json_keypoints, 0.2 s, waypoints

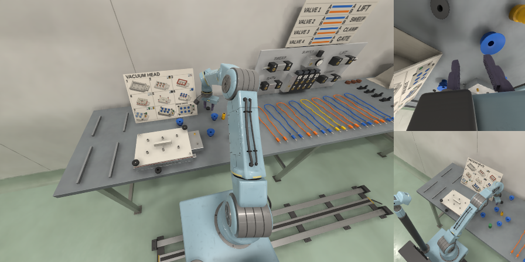R 680 -34 85, -1 0 -100, -67 -74 0, 41. Base. Camera 17 168 624, 65 -14 -75, -21 -98 0
{"arm": {"points": [680.7, -34.5, 205.0, 700.5, -11.5, 85.0, 659.6, -57.1, 85.1]}, "base": [0.0, 0.0, 0.000]}

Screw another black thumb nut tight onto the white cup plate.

{"arm": {"points": [721.7, -48.5, 195.0, 736.2, -20.4, 75.3, 708.1, -74.7, 74.8]}, "base": [0.0, 0.2, 0.000]}
